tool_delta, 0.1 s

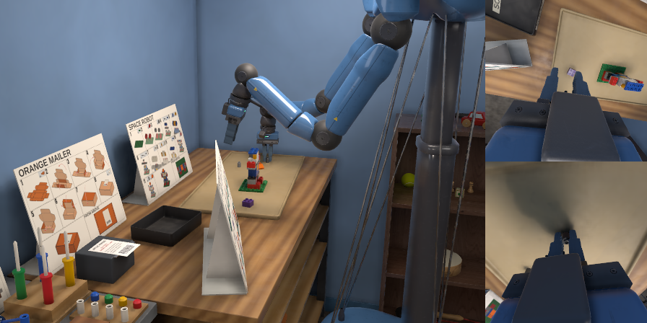R 114 678 2357, 0 100 0, 99 0 -14, 14. L -42 439 1765, -24 97 10, 19 -5 98, 30. Base. Camera 706, 0 28 96, 100 0 0

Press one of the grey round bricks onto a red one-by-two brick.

R492500480500500500486 L500500500 B500500500
